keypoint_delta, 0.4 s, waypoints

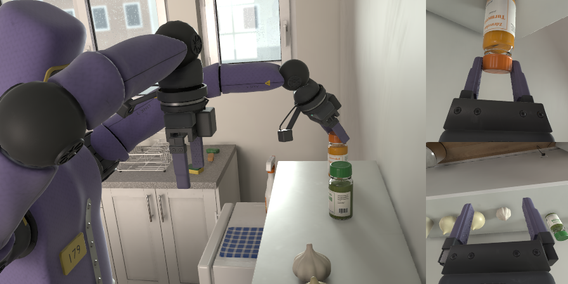R -54 225 575, 0 100 0, 22 0 98, 68. L 249 298 895, 55 82 17, -29 0 96, 38. Camera 1809, -3 31 95, 100 9 0

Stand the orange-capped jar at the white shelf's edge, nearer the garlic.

R500500500 L501474500511500464488500537
